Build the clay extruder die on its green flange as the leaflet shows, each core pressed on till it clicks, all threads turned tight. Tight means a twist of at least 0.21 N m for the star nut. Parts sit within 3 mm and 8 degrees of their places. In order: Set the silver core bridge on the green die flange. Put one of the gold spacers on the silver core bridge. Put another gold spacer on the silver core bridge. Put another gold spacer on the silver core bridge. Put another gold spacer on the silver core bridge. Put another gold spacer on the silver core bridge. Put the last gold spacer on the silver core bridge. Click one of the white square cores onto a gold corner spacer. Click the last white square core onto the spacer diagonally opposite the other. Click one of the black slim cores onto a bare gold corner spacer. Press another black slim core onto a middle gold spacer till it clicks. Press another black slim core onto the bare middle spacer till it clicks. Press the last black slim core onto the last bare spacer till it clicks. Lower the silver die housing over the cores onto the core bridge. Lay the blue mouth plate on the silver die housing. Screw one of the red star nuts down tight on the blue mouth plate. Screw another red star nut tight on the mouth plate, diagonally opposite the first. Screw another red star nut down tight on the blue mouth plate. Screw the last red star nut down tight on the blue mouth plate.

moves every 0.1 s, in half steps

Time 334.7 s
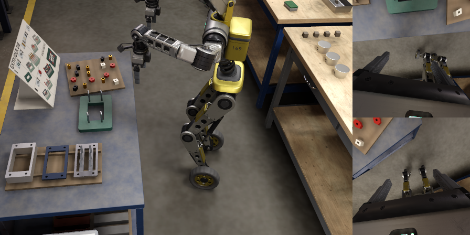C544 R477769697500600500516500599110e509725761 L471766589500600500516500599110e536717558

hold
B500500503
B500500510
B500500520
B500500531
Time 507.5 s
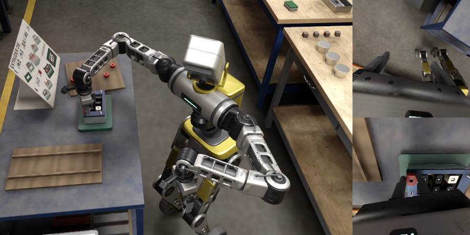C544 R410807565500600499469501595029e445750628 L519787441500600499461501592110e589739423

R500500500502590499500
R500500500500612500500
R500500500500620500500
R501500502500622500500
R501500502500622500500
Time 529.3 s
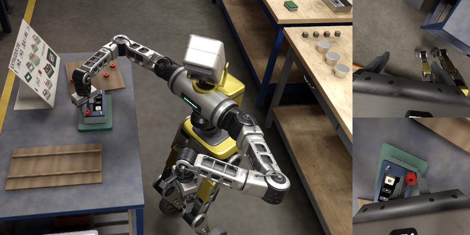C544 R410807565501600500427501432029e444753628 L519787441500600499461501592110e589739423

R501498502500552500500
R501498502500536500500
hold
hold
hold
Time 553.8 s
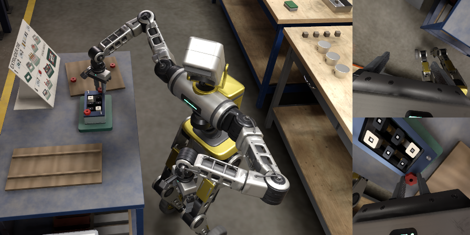C544 R419807605500600500412500548029e474730646 L519787441500600499461501592110e589740423

R499498498500494500510
R499498498500484500500
R500498500500462500500
R501500502500438500500
R501500502500410500500
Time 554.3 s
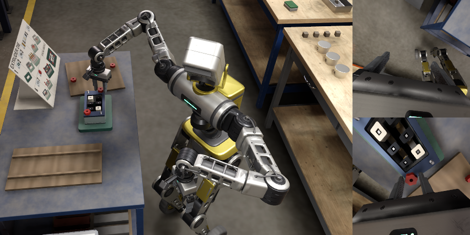C544 R419807605500600500405500530039e474730646 L519787441500600499461501592110e589740423

R500500500500390500500
R500500500500380500500e501510504
R500500500500378500500
R500500500500378500500
R500500500500378500500e503508503
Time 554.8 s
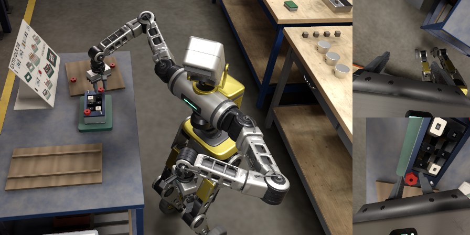C544 R419807605500600500425500434039e475731647 L519787441500600499461501592110e589740423

R500500500500378500500
R500500500500378500500
R500500500500378500500
R500500500500378500500e503508503
R500500500500378500500
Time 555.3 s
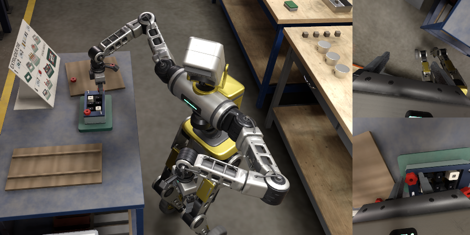C544 R419807605500600500538500407039e475733647 L519787441500600499461501592110e589740423

R500500500498378501500
R500500500500378500500e501506502
R500500500500378500500
R500500500500378500500
R500500500500380500500e501508502
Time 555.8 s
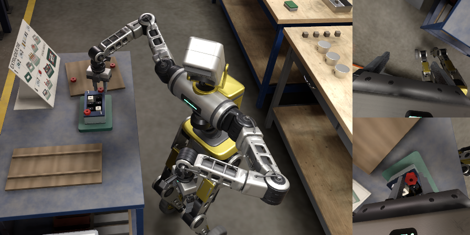C544 R419807605500600500600500494039e475734648 L519787441500600499461501592110e589740423

R500500500500378500500
R500500500500378500500
R500500500500378500500e500504500
R500500500500378500500
R500500500500378500500
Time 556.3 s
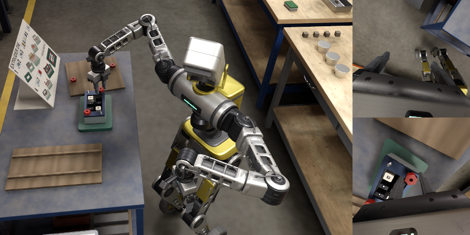C544 R419807605500600500558500581039e475736648 L519787441500600499461501592110e589740423

R500500500500386500500e498508501
R500500500500428500500
hold
R500500500502496499500
hold
